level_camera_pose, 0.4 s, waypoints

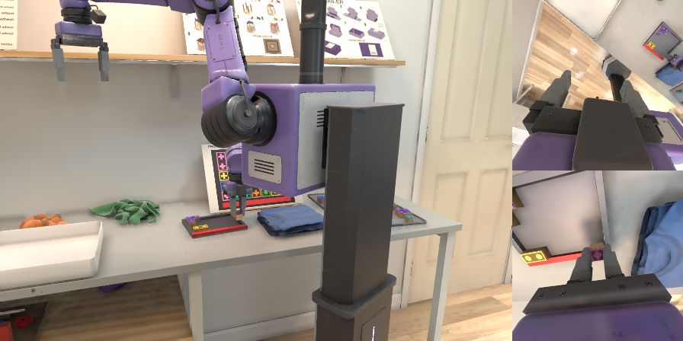R -66 466 1283, 0 100 0, 91 0 42, 24. L -429 -13 948, 0 100 0, 72 0 69, 94. Base. Camera 526, 0 23 97, 100 0 0
R484617571500600500591500542024 L393497487500600500572500569094 B500500500

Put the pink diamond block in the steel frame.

R483618571500600500591500541018
